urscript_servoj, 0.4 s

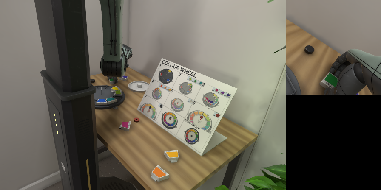R joints -49 -4 93 25 -58 -42, 307 399 24, 1 4 -100, 11 99 4, 43, tips 19 24 149, 31 87 150, 8 86 150, -14 48 80. Torso joints 843. Base. Camera -352 -742 615, 55 68 -47, 79 -61 5
servoj([-0.8575, -0.0677, 1.6276, 0.4322, -1.0050, -0.7297])
rq_move(160)
set_thumb([0.019, 0.024, 0.149])
set_index([0.031, 0.087, 0.150])
set_middle([0.008, 0.086, 0.150])
set_ring([-0.014, 0.048, 0.080])
set_torso([0.843])
set_base([0.000, 0.000, 0.0000])

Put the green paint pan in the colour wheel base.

rq_move(207)
set_thumb([0.019, 0.032, 0.148])
set_index([0.031, 0.081, 0.150])
set_middle([0.008, 0.079, 0.149])
set_ring([-0.014, 0.049, 0.079])
